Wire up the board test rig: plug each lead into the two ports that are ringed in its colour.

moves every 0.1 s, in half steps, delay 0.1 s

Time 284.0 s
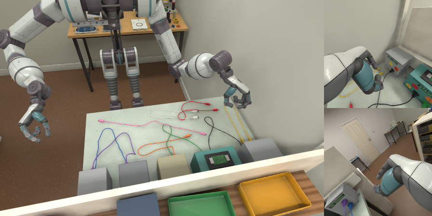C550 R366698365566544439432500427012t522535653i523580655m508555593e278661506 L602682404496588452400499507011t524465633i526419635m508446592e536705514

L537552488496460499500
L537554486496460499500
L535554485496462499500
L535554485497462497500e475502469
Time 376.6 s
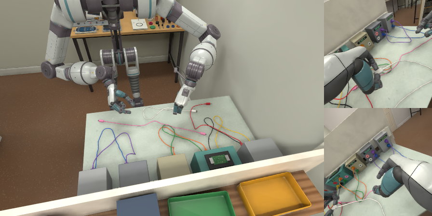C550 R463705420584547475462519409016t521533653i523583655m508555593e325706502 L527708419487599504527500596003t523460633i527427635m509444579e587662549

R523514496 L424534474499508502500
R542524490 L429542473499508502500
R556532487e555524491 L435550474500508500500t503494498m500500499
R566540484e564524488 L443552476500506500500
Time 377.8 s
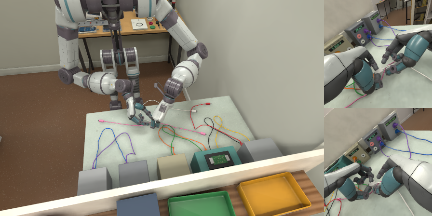C550 R489724414585547475463519409016t521533653i523583655m508555593e350715500 L500727409487599505535500594004t525460633i527427635m509444578e568685532

hold
hold
R505504498503498499500
R510506495503496499500
R514508492503496499500
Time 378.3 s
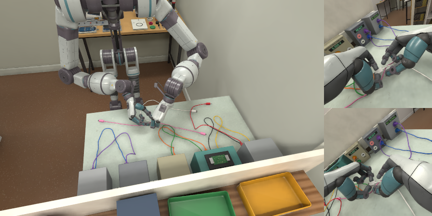C550 R489725414585547476463520409016t521533653i523583655m508555593e351715500 L500727409487599505535500594004t525460633i527427635m509444578e568685532

R515508495503496499500
R516506497503496499500
R516502497
hold
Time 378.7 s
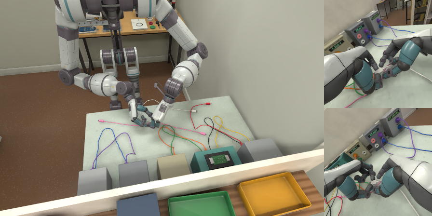C550 R492726413586547479466521408016t521533653i523583655m508555593e352715498 L500727409487599505535500594004t525460633i527427635m509444578e568685532

R504500500
hold
Rt500504500i500497500
Rt500505500i500495500
Rt500505500
Rt500504500i500495500
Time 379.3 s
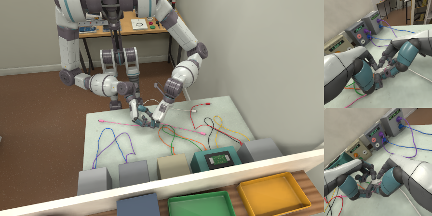C550 R493726413586547479466522408012t521535653i523581655m508555593e353715497 L500727409487599505535500594004t525460633i527427635m509444578e568685532

Rt500504500i500495500
Rt500504500i500495500
Rt501504500i501494500
Rt500505500i500499500
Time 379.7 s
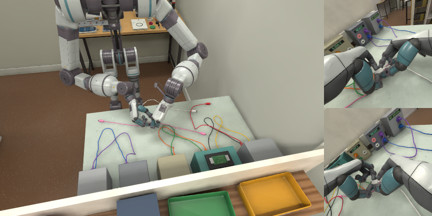C550 R493726413586547479466522408005t521540653i524576655m508555593e353715497 L500727409487599505535500594004t525460633i527427635m509444578e568685532

Rt501505499i501493498m500500499
Rt501511497i502487496m500499496
Rt502516495i503482494
Ri503483495m500500496
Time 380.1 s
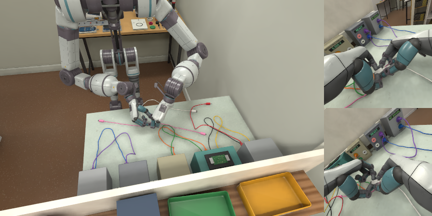C550 R493726413586547479466522408003t521541653i524575655m508555592e353715497 L500727409487599505535500594004t525460633i527427635m509444578e568685532

Rm500500496 Lt501496499i501504498
Rm500500496 Lt501498500i500503499m500500501
Rm500500496 Lm500500502
hold
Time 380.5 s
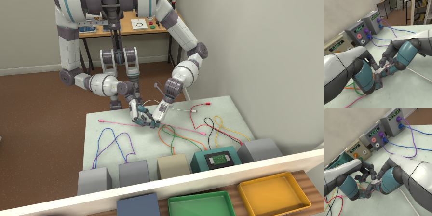C550 R493726413586547479466522408002t521542653i524574655m508554587e353715497 L500727409487599505535500594004t524461633i527427635m509444578e568685532

Rm500500496 Lt501497499m500500502
Rt503517494i503481493 Li501502499
Rt503521493i504477492m500500496 Lt500499500i500501500m500500499
Rm500501497 Lt500501500i500499500m500500499
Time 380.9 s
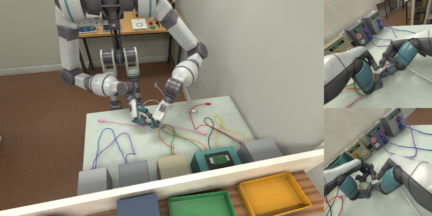C550 R493726413586547479466522408002t521542653i524574655m508554582e353715497 L500727409487599505535500594004t524461633i527427636m509444581e568685532

Rt503521493i503477491
Rm500501498 Lt500501500i500499500
Lt500501500i500498500
Lt500503500i499496500
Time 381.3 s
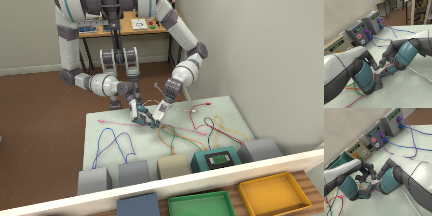C550 R493726413586547479466522408002t520542653i524573655m508555579e354715497 L500727409487599505535500594006t524462634i527426636m509444580e569685532

Lt500506500i499491500m500501504
Li499491500m500500507
Lt500505500i499492500m500500507
L502498501t500499500i500498500m500500507
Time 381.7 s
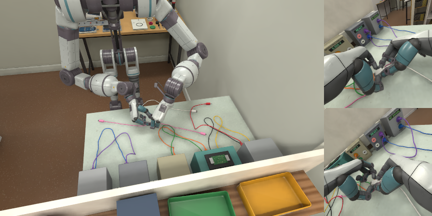C550 R493726413586547479466522408002t521542653i524573655m509556578e354715497 L500727409487599505535500594015t524467634i526419635m509445583e568685532

L510486497t500497500m500501506
R499498497 L521472495t500496500i500503500m500501505
R492494493 L537458492
R483490483500502500500e486494486 L551456494i500502500
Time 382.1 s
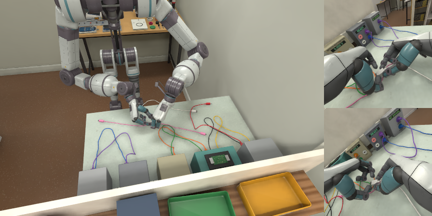C550 R493726413586547479466522408002t521542653i524573655m509556578e354715497 L502724408487599505535500594014t524466634i526417635m509446591e570684532

R478488468500512500500e501500496 L569454494500496500500
R479490454500522500500e528508511 L582454492502494501500
R483496449500532500500e555516525 L594456495502492501500
R486496446499538502500e568516523 L600456495500492500500
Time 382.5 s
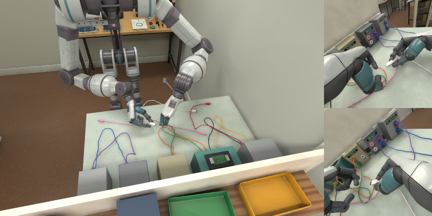C550 R489724407584547473460522411002t521542653i524573655m509556578e354716497 L515715407487599505533500594012t524465634i526419635m509446592e577676533

R489496445499542502500e565510497 L600460495500492500500
R489496443497542501500e565506481 L598460494500492500500
R488496440497542501500e571506486 L596462495500494500500
R488498440499540502500e584506497 L593462496500494500500
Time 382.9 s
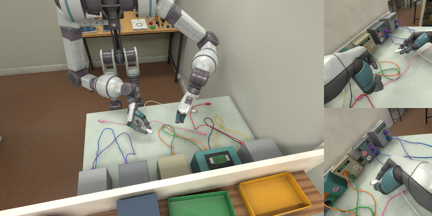C550 R486723395574547452438521425002t521542653i524573655m509556578e366718497 L535707406486599504528500596012t524465634i526419635m509446592e584666537

R490494441499540502500e591504498 L585464495500494500500
R492496441499542502500e591500491 L573472498500494500500
R492498441499542502500e593496486 L556478498
R491496439500542500500e589490473 L544482497501498498500
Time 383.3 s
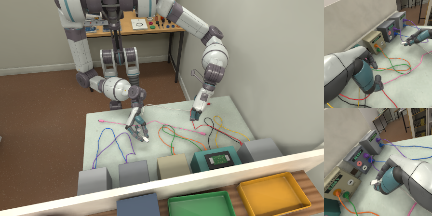C550 R483722382558547434420520444002t521542653i524573655m509556578e382718496 L552700405486599503524500597012t524465634i526419635m509446592e589658539

R493500440502542501500e572482446 L524490498501498498500
R495502438501542503500e555472416 L509496499
R498504437499540502500e549464399 L503498499
R499508435499540502500e547458396
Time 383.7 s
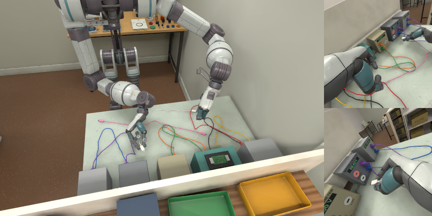C550 R481722369537547420407520469002t521542653i524573655m509556578e397715486 L558697405487599503523500597012t524465634i526419635m509446592e590655540

R503514439502536501500e546454400
R508514443502530501500e542450405
R507516453502518501500e524458424
R506514466e507468443
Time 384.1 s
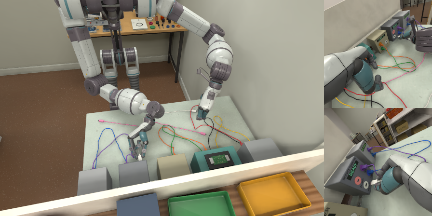C550 R481725357516547413402519492002t521542653i524573655m509556578e405706466 L558697405487599503523500597012t524465634i526419635m509446592e590655540

R503510480e493480461
Re491488473
R499502497
hold
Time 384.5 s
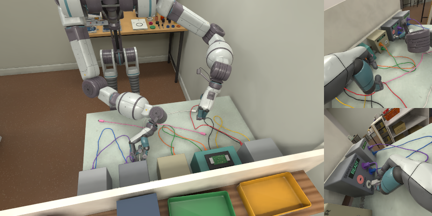C550 R481727352513547413402519496002t521542653i524573655m509556578e406701457 L558697405487599503523500597012t524465634i526419635m509446592e590655540

hold
hold
hold
hold
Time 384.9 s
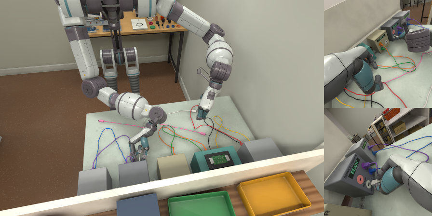C550 R481727352513547413402519496002t521542653i524573655m509556578e405701456 L558697405487599503523500597012t524465634i526419635m509446592e590655540

hold
hold
hold
hold
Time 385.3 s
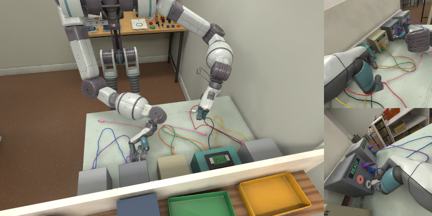C550 R481727352513547413402519495002t521542653i524573655m509556578e405701456 L558697405487599503523500597012t524465634i526419635m509446592e590655540

R500504494494496500500
R499508487490492498500
R499508487492494499500
R500502489
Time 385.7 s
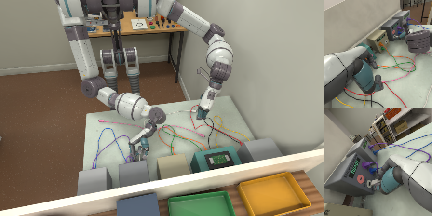C550 R481727350515544412402519492002t521542653i524573655m509556578e404702456 L558697405487599503523500597012t524465634i526419635m509446592e590656540

R504500491
R503500493
R503498493
hold
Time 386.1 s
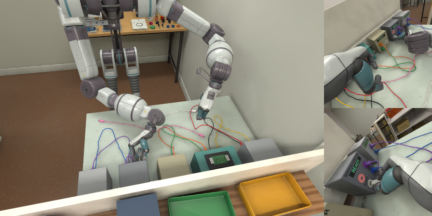C550 R482728349516543411402519491002t521542653i524573655m509556578e404701455 L558697405487599503523500597012t524465634i526419635m509446592e590656540

hold
hold
R502500494492500493500t503523492i504475491e516516538
R501502496484500486500t503524492e539534585
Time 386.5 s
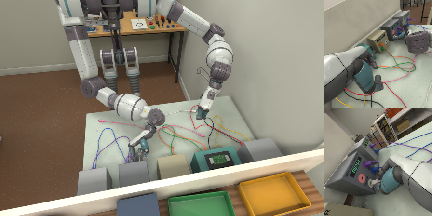C550 R482728349516543411402519491002t520542653i524573655m509556578e404701455 L558697405487599503523500597012t524465634i526419635m509446592e590655540

R503504499480500484500i505475490e563540617
R503500497480500486500i505474490e582528623
R505500493485502488500e589512606
R506500489489502489500e579498579
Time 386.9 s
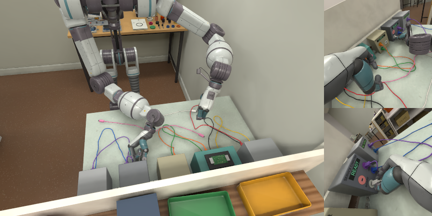C550 R482728348520532407404527489001t519544653i527574656m509556578e414708475 L558697405487599503523500597012t524465634i526419635m509446592e590655540

R507500488495500492500e555492542
R506500485496500492500e530490516
R505498481498500493500e517492500
R507500481500500494500e515494495
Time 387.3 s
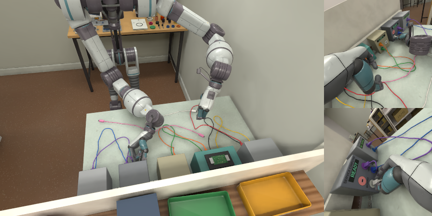C550 R482727347521527406406533489000t518544652i527574656m509556578e426707487 L558697405487599503523500597012t524465634i526419635m509446592e590655540

R507500486501498498500e507496492
R507500486499498504500
hold
R506500485
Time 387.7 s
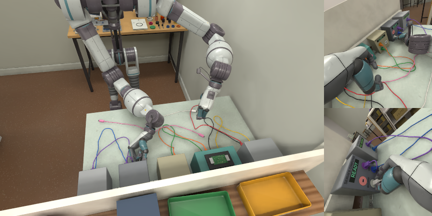C550 R482727347521527406407535489000t517545652i528574656m509556578e427707487 L558697405487599503523500597012t524465634i526419635m509446592e590655540

hold
hold
R504500489
R503500493
R501502496
